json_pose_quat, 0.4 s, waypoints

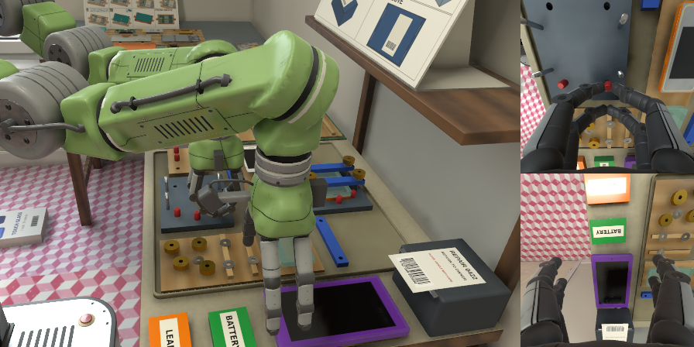R 530 -438 120, 1 0 -100, 0 100 0, 126, tips 18 -74 147, 18 74 147, -18 74 147, -18 -74 147. L 490 -178 45, 0 1 -100, 100 -4 0, 6, tips 18 12 145, 18 -10 145, -18 -5 143, -18 5 143. Base. Camera 409 -824 512, 21 83 -52, 98 -21 5
{"right": {"position": [0.530, -0.438, 0.120], "rotation": [0.003, 0.000, 1.000, 0.000], "gripper": 0.126, "thumb": [0.018, -0.074, 0.147], "index": [0.018, 0.074, 0.147], "middle": [-0.018, 0.074, 0.147], "ring": [-0.018, -0.074, 0.147]}, "left": {"position": [0.490, -0.178, 0.045], "rotation": [0.001, -0.720, -0.694, -0.003], "gripper": 0.006, "thumb": [0.018, 0.012, 0.145], "index": [0.018, -0.010, 0.145], "middle": [-0.018, -0.005, 0.143], "ring": [-0.018, 0.005, 0.143]}, "base": [0.000, 0.000, 0.000]}

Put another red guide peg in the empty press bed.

{"left": {"position": [0.490, -0.179, 0.042], "rotation": [-0.002, -0.720, -0.694, -0.003], "gripper": 0.000, "thumb": [0.018, -0.002, 0.139], "index": [0.018, 0.010, 0.135], "middle": [-0.018, 0.009, 0.135], "ring": [-0.018, -0.008, 0.135]}}
